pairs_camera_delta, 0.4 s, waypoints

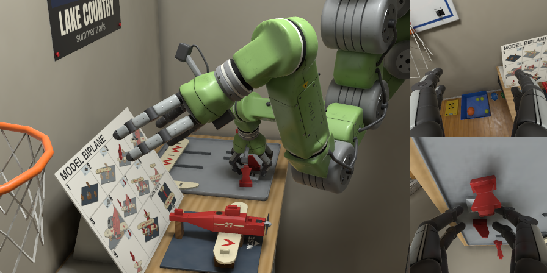R 142 93 1568, 12 68 72, -97 -7 23, 53, tips 18 -35 147, 18 34 147, -18 34 147, -18 -34 147. L -87 0 821, -79 51 34, 32 -13 94, 126, tips 18 74 147, 18 -74 147, -18 -74 147, -18 74 147. Base. Camera 715, -2 -93 -37

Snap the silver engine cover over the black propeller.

R: position x=+3 y=+12 z=+11 rotation rx=-0.5 ry=-0.2 rz=+0.8 grip=+1 thumb thumb_x=+0 thumb_y=+0 thumb_z=+0 index index_x=+0 index_y=+0 index_z=+0 middle middle_x=+0 middle_y=+0 middle_z=+0 ring ring_x=+0 ring_y=+0 ring_z=+0 | L: position x=+0 y=+0 z=+0 rotation rx=+0.2 ry=+0.2 rz=+0.1 | base forward=+0 left=+0 turn_left=+0.0
